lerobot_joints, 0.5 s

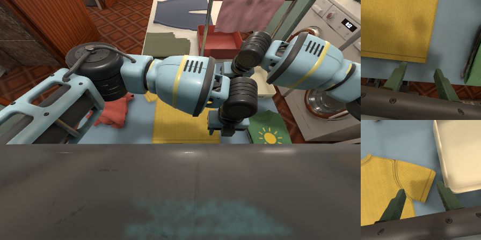R joints 101 43 -84 100 64 -78 58, 579 -217 896, 33 0 -94, 0 -100 0, 63. L joints 109 -9 -96 95 82 -81 101, 331 -149 890, 0 -8 -100, -7 -99 8, 55. Torso joints 427. Base. Head 0 63. Camera 166 0 1316, 45 0 -89, 0 -100 0
{"right_j1.pos": 101.3, "right_j2.pos": 42.9, "right_j3.pos": -84.0, "right_j4.pos": 99.9, "right_j5.pos": 63.5, "right_j6.pos": -78.4, "right_j7.pos": 58.4, "right_grip.pos": 57, "left_j1.pos": 108.5, "left_j2.pos": -8.9, "left_j3.pos": -95.9, "left_j4.pos": 95.4, "left_j5.pos": 82.5, "left_j6.pos": -81.1, "left_j7.pos": 100.8, "left_grip.pos": 50, "t1.pos": 427.0, "forward.pos": 0.0, "left.pos": 0.0, "turn_left.pos": 0.0, "pan.pos": 0.0, "tilt.pos": 63.1}

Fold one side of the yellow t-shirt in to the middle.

{"right_j1.pos": 96.7, "right_j2.pos": 41.5, "right_j3.pos": -86.9, "right_j4.pos": 95.7, "right_j5.pos": 59.1, "right_j6.pos": -72.1, "right_j7.pos": 58.4, "right_grip.pos": 44, "left_j1.pos": 104.4, "left_j2.pos": -13.3, "left_j3.pos": -101.7, "left_j4.pos": 87.9, "left_j5.pos": 80.5, "left_j6.pos": -79.7, "left_j7.pos": 102.7, "left_grip.pos": 31, "t1.pos": 427.3, "forward.pos": 0.0, "left.pos": -0.1, "turn_left.pos": 0.0, "pan.pos": 0.0, "tilt.pos": 63.1}
